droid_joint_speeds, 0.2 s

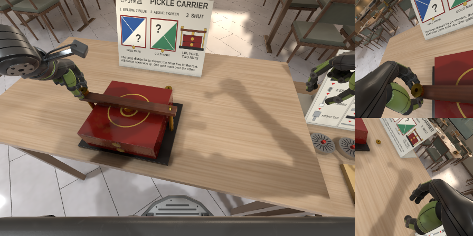R joints 103 95 -79 123 97 -74 7, 369 -367 218, 0 -1 -100, 93 38 0, 35, tips 16 24 123, 23 73 125, 6 74 124, -10 40 65, -21 39 59. L joints 103 72 -94 127 63 -83 75, 439 299 157, -1 -2 -100, -95 -31 1, 23, tips 15 -26 124, 25 -66 126, 7 -61 125, -10 -43 56, -22 -42 51. Torso joints 367. Base. Head 0 55. Camera 93 0 504, 57 0 -82, 0 -100 0

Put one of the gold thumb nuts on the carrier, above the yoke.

[0.00, 0.00, 0.00, 0.00, 0.00, 0.00, 0.00, 0.65, -0.002, -0.011, 0.001, 0.001, 0.001, -0.002, 0.000, -0.005, 0.002, 0.004, 0.000, 0.003, -0.002, 0.001, 0.006, 0.00, 0.00, 0.00, 0.00, 0.00, 0.00, 0.00, 0.60, 0.000, 0.042, 0.001, 0.001, -0.041, 0.001, 0.000, -0.058, 0.001, 0.001, 0.002, 0.009, -0.003, 0.003, 0.005, 0.000, 0.000, 0.000, 0.00, 0.00, 0.00]
